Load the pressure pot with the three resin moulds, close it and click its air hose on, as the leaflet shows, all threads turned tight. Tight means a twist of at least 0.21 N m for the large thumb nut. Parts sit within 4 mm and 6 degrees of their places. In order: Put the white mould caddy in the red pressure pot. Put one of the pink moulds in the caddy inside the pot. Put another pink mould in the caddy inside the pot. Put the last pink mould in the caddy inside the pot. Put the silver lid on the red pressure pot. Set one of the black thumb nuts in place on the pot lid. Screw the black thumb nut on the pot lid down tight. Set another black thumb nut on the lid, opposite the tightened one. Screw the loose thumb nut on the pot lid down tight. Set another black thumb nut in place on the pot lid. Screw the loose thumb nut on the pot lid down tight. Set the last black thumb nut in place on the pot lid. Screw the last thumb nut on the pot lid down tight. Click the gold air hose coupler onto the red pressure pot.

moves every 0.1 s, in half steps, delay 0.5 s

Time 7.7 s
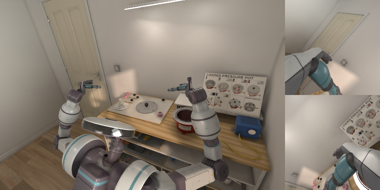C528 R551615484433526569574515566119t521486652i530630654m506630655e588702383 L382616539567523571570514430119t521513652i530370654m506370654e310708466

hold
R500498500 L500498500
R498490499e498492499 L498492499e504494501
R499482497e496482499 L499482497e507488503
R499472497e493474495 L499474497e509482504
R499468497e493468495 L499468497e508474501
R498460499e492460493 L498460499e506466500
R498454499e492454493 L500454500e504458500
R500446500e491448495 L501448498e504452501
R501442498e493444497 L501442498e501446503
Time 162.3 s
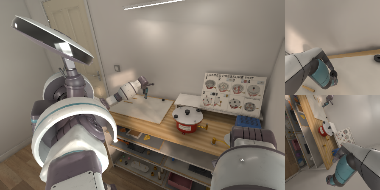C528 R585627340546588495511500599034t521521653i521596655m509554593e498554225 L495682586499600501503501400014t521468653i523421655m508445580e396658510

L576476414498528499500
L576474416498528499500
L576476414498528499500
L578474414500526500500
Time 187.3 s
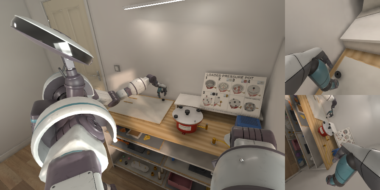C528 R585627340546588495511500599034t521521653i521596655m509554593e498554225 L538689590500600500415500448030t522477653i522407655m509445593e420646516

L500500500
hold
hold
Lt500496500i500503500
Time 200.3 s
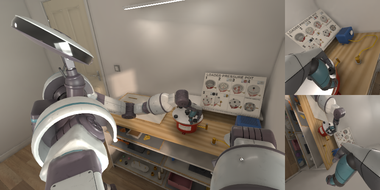C528 R585627341546588495511500599034t521521653i521596655m509554593e498554225 L579669452500600500415500448028t521472653i521403655m508446592e458658482

Li499495501
hold
Li499498500
L492498505
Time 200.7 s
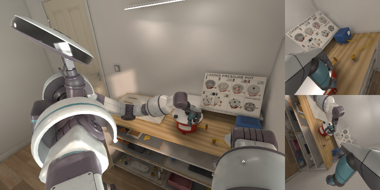C528 R585627340546588495510500599034t521520653i521596655m509554593e498554225 L574669448500600500415500448020t521472653i523417654m508446592e457659481

L484500513i500499500
L482500525e479500522
L486502537e479496526
L493502545i498496501
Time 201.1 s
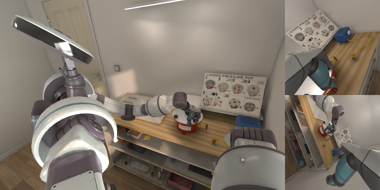C528 R585627340546589495511500599034t521521653i521596655m509554593e498554225 L574669448500600500415500448022t521472653i523414654m508446592e456659481

L503504546i497492501
L515504544i497488502
L525504535i497483503
L532506517i497481503
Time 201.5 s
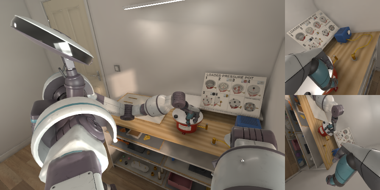C528 R585627340546588495511500599034t521521653i521596655m509554593e498554225 L572669450500600500414500448020t521472653i524417654m508446592e453659485

L532506500i497485501
L525500484i499497500
L518496475i501505499
L507500464i501508499
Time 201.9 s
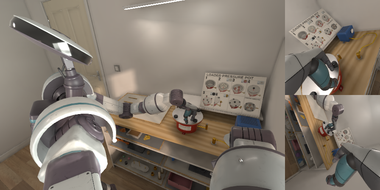C528 R584626341547588495510500599034t521521653i521596655m509554593e498554225 L571668458500600500415500448018t521472653i524422653m508446592e452658488

L501502458
L493502452i501510499
L484502453i502514499e501508487
L474502466i502515499e493508497
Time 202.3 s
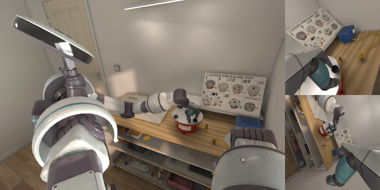C528 R585627340546589495511500599034t521521653i521596655m509554593e498554225 L578669458499600500415500448026t521472653i521405655m508446592e456657485

L470498484i501511499
L473500503i499500500
L480500518i499496500
L487502534
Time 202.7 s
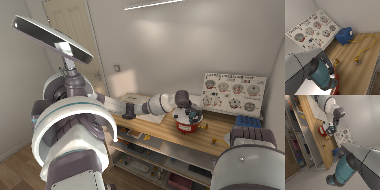C528 R585627341546589495511500599034t521521653i521596655m509554593e498554225 L578669450500600500415500448027t521472653i522404655m508446592e458658481

L492502542
L498502549i499495501
L507502554i498490502
L517504550i497486503
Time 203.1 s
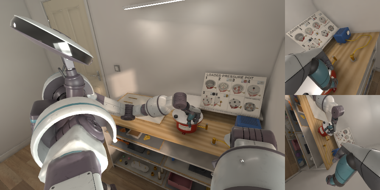C528 R585626340546588495510500599034t521521653i521596655m509554593e498554225 L573669447500600500415500448020t521472653i523417654m508446592e455660482

L527504536i497481503
L531506514i497482502
L527502496i499494500
L521498478i500503500
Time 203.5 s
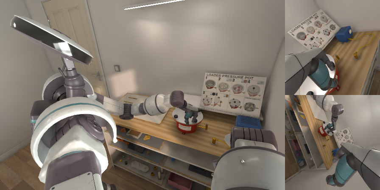C528 R585626340546588495511500599034t521520653i521596655m509554593e498554225 L571669454500600500414500448017t521472653i524424652m508446592e452659486

L514498469i501507499e520496486
L507500460e517500485
L501500453i501506499e514504482
L492500448i501510499
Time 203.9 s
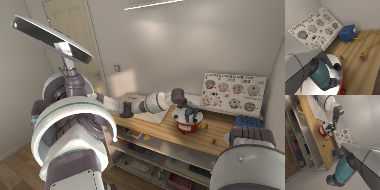C528 R585627341546589495511500599034t521521653i521596655m509554593e498554225 L576670461499600500415499448026t521472653i521406655m508446592e454657487

L482500452i501514499
L474500466i501515499
L472500485i501511499
L474500505i500500501
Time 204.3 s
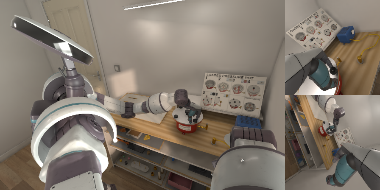C528 R585627341546588495510500599034t521521653i521596655m509554593e498554225 L578669455500600500415500448027t521472653i521403655m508446592e458657483

L479502520i499496500
L485502533i499495500
L490502541
L499502547i499495501
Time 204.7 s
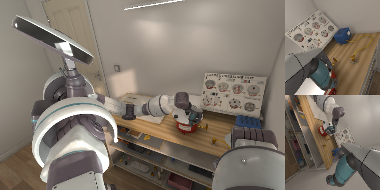C528 R585627340546589495511500599034t521520653i521596655m509554593e498554225 L575669446500600500415500448021t521472653i523416654m508446592e457659481

L507504554i498491502
L517506550i497487502e496486520
L527504541i497481503
L535506520i496479503
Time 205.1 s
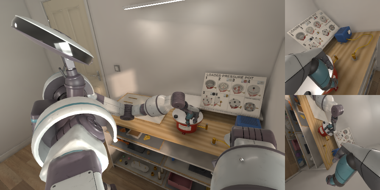C528 R585627341546588495510500599034t521521653i521596655m509554593e498554225 L572669450500600500415500448020t521472653i523417654m508446592e454660483

L539506504i497483502
L535500488i500501500
L527496480i501507499
L515500482
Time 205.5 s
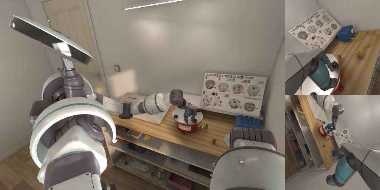C528 R584626340546588495510500599034t521521653i521596655m509554593e498554225 L571669458500600500415500448016t521472653i524425652m508446592e451659487

hold
Li500502500
hold
hold
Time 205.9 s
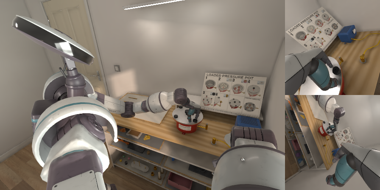C528 R585627340546588495511500599034t521521653i521596655m509554593e498554225 L579669459499600500415499448026t521472653i521405656m508446592e457656485

Lt500499500i500502500
Lt500496500i500505500
hold
Lt500496500i500505500
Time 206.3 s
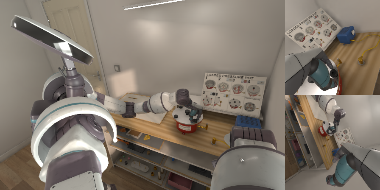C528 R585627341546588495510500599034t521521653i521596655m509554593e498554225 L581669458499600500415500448023t521472653i522411655m508446592e458656484

Lt500496500i500505500
Li500501500
Lt500497500
Li501505499
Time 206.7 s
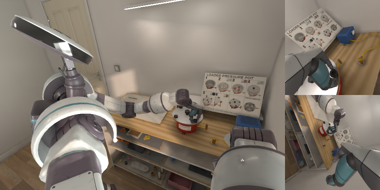C528 R585627340546588495511500599034t521521653i521596655m509554593e498554225 L581669458500600500415500448020t521470653i522414655m508446592e458656484

Lt501489497i502516496m500500498
Lt502479494i504525493m500501496
L500500500500510500500t503475492i505529490
L498500499500538500500t503474492m500500496
L498500499498562499500m500500496
L499500497498574499500t501475492m500500496e473476552
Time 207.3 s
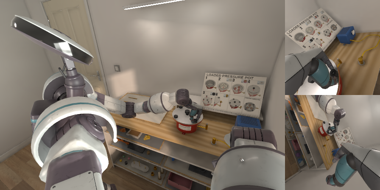C528 R585627340546588495511500599034t521521653i521596655m509554593e498554225 L581669458500600500415500448013t521465653i523418655m508446592e458656484

L499498497498566499500m500500496
L499498497498540499500
Lt497475492m500500496
hold
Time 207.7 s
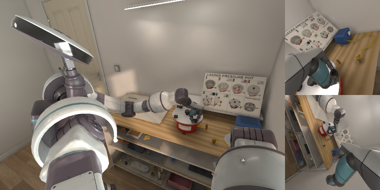C528 R585627340546588495510500599034t521521653i521596655m509554593e498554225 L581669458500600501405500468011t524464653i523419655m508446587e455655489

Lt495475492m500499497
hold
hold
L500500500500500500500t494476492i505529490m500499499
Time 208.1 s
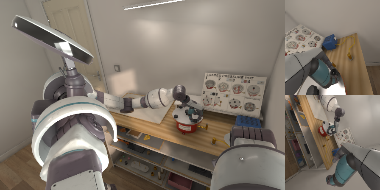C528 R585627341546588495511500599034t521521653i521596655m509554593e498554225 L581669459500600501400500496011t527464653i523419655m509446583e453651495

hold
hold
hold
L500500500500500500500
Lt493475492
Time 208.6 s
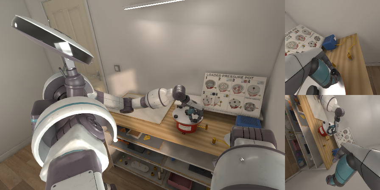C528 R585627341546588495511500599034t521521653i521596655m509554593e498554225 L581669459500600501400500496012t527464653i523419655m509445580e452651495

hold
hold
Lt494480494i504524493
Lt498492498i502509498
Lt500501500i500499500
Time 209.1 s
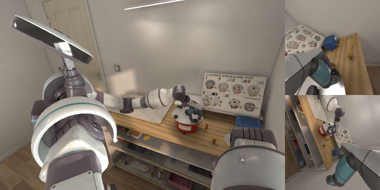C528 R585627340546588495511500599034t521521653i521596655m509554593e498554225 L581669459500600501400500495012t526464653i523419655m509444579e452652494

hold
Lt499501500
Li500500499
Lt499502500i500498500
Lt498506500i499495500m500501503
Lt496507500i499495500m500501508
Lt496504500i500497500m500502509
Lt497501500m500501509
Li500501500m500500506
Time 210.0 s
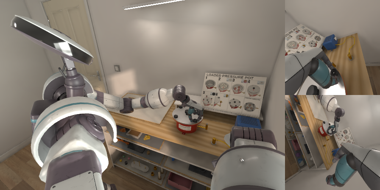C528 R585627340546588495511500599034t521521653i521596655m509554593e498554225 L581669459500600501400500495016t527467653i523416655m509444579e452651495

Lm500500503
Lm500499502
hold
hold
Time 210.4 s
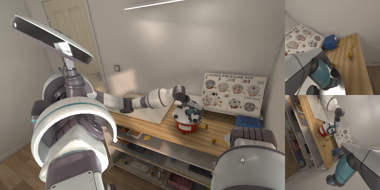C528 R585627340546588495511500599034t521521653i521596655m509554593e498554225 L581669459500600501400500495023t523473653i522411655m509446587e452651495

L499480497499504502500m500500501
L500460496
L502448494498500499500
L503458493498496499500
L509474488500490500500
L515486482500482500500
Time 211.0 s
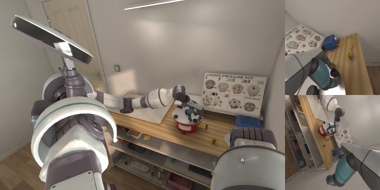C528 R585627340546588495511500599034t521520653i521596655m509554593e498554225 L581669459500600501400500496023t522472653i522412655m509446592e453651495

L522500472500472500500
L526500465500466500500
L530500462502464501500
L528500466502466501500
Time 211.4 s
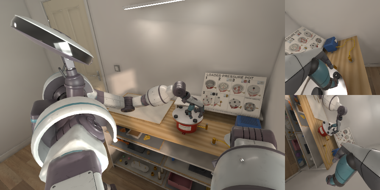C528 R585627340546588495511500599034t521520653i521596655m509554593e498554225 L581660457500600500400500495023t522472653i522412655m509446593e456648495

L522506470502472501500
L518512477502476501500
L521524474502474501500
L525534469500468500500e530506451
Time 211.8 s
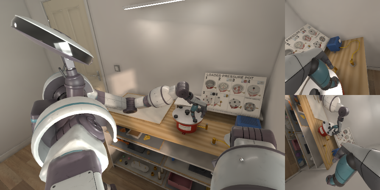C528 R585627340546588495511500599034t521521653i521596655m509554593e498554225 L586660452500600499403500476023t522472653i522412655m509446593e463649487

L529544460500462500500e533506442
L531546458503460499500
L531546458503460499500
L531546458502462501500
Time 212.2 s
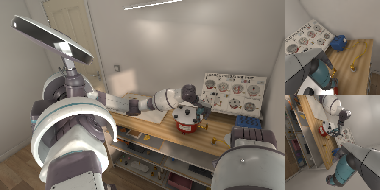C528 R585627340546588495511500599034t521521653i521596655m509554593e498554225 L590661446499600500410499457023t522472653i522412655m509446593e470650478

L530544460500462500500e541482445
L529540464501464498500e543464465
L523532475503470499500e537464478
L516522481500480500500e525476480
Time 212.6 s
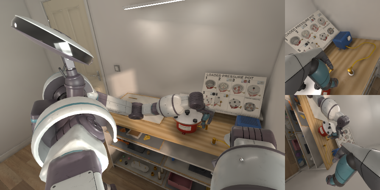C528 R585627340546588495511500599034t521521653i521596655m509554593e498554225 L596670439499600499424499435023t522472653i522412655m509446593e477651465

L507512488500490500500e513490488
hold
hold
L499500502
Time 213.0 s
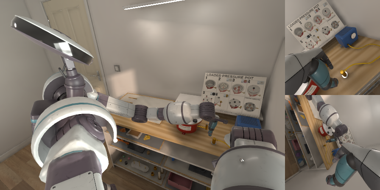C528 R585627340546588495511500599034t521521653i521596655m509554593e498554225 L602678431500600499443499418023t522472653i522412655m509446593e485646457

hold
hold
hold
hold
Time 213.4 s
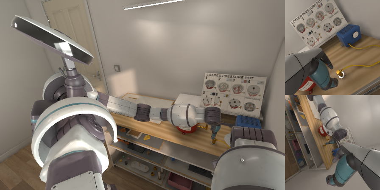C528 R585627340546588495511500599034t521521653i521596655m509554593e498554225 L604680429500600500449499414023t522472653i522412655m509446593e486644455

L509512504e505488504
L516526508500498500500e512476509
L522542511500496500500e513474511
L518550509e512478509
L513554505501498498500e507484509
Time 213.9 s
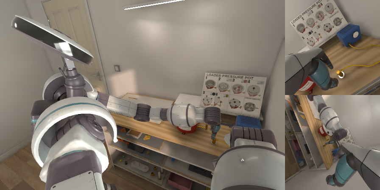C528 R585627340546588495511500599034t521521653i521596655m509554593e498554225 L604680429500600499449499414023t522472653i522412655m509446593e486644455

L507544505e506482511
L502544501e505486510
L499536502e505486510
L502520501e504490506
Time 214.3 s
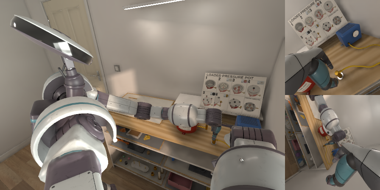C528 R585627340546588495511500599034t521520653i521596655m509554593e498554225 L607686431499600500450499413023t522472653i522412655m509446593e489640456

hold
hold
hold
hold
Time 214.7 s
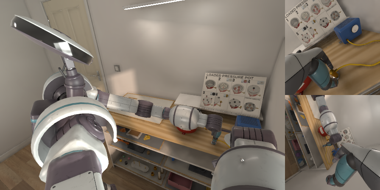C528 R585627340546588495511500599034t521521653i521596655m509554593e498554225 L608696432500600500451500413023t522472653i522412655m509446593e490637458

hold
Lt499498500i500503500
Lt500495500i501506500
hold
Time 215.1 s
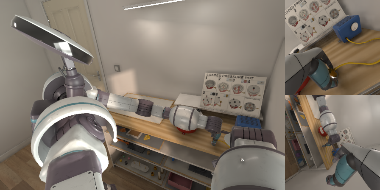C528 R585627340546588495511500599034t521521653i521596655m509554593e498554225 L608698432500600500451500413023t522472653i522412655m509446593e490636459

Lt500495500i501506500
Lt499496500i500506500
Lt499496500i500505500
Lt500496500i500501500
Lt500496500
Lt500495500
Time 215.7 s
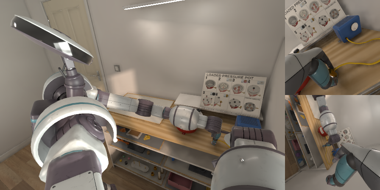C528 R585627340546588495511500599034t521521653i521596655m509554593e498554225 L608698432500600500451500413015t522467653i523418655m509446593e490636459

Lt500495500
Lt500498500
Lt501487496i502516496m500500498
Lt503474490i505529489m500501496
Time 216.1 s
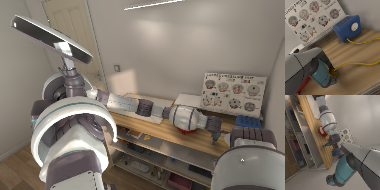C528 R585627340546588495511500599034t521521653i521596655m509554593e498554225 L608698432500600500451500413009t521463653i523421655m509446593e490636459

Lt504466485i507537484
L500496500t505466485m500500496
L500480500t505465484i507537483m500500496e508482514
L500458504t505464484m500500496e513460528
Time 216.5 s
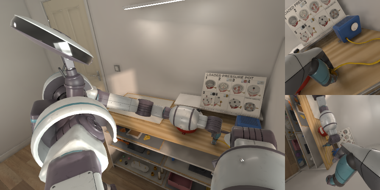C528 R585627340546588495511500599034t521521653i521596655m509554593e498554225 L608698432500600500451500413005t521459653i523421655m509446592e490636459

L501432520t506462483i508540481m500500496e517434550
L497416540m500500496e510434557
L497416563m500500496e498446561
L497424578m500500496
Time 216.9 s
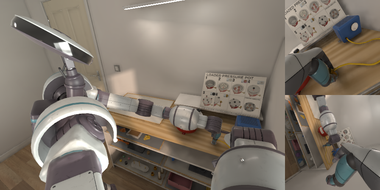C528 R585627340546588495511500599034t521521653i521596655m509554593e498554225 L608698432500600500451500413003t521458653i524423655m509446588e490636459

L498444587
L498464587i508539481m500499498
L497480585
L497488580e481486544
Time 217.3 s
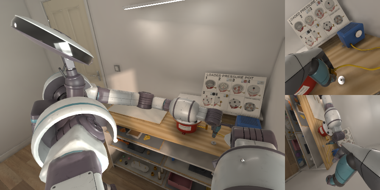C528 R585627340546588495510500599034t521520653i521596655m509554593e498554225 L608682438501600500451501413002t520458653i524423655m509446582e492624470

L499506558
L500520532
L499520508
hold
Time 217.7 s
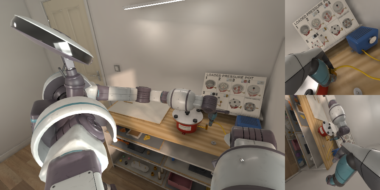C528 R585627340546588495510500599034t521521653i521596655m509554593e498554225 L607674456500600500451500413003t520458653i524423655m509445579e488620480

hold
hold
hold
hold
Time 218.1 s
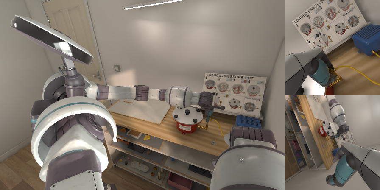C528 R585627341546588495511500599034t521521653i521596655m509554593e498554225 L607676464500600500451500413003t520458652i524423655m509445579e486619484

hold
L501506498501488496500
L501512496503476493500
L500516496502480494500
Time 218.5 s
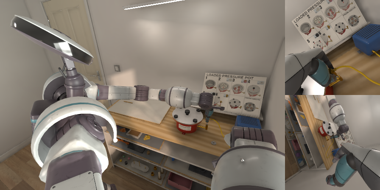C528 R585627340546588495511500599034t521521653i521596655m509554593e498554225 L607676464500600500451500413003t520458652i524423655m509445579e486620484

L501514498t508462483m500499499
L501512503
L500512500
L498510499
L500510500
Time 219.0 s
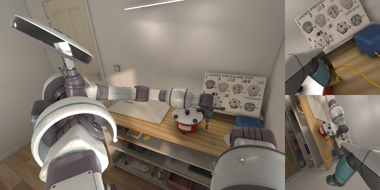C528 R585627340546588495511500599034t521521653i521596655m509554593e498554225 L607678463503600501460502408003t520458652i524423655m509445579e487622481

hold
hold
hold
L500508500
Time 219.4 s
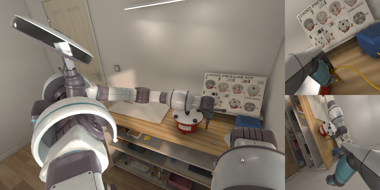C528 R585627340546588495511500599034t521521653i521596655m509554593e498554225 L607680463503600501461502408003t520458653i524423655m509444578e487623480

L500514500
L498518499
L498522499
L500520500
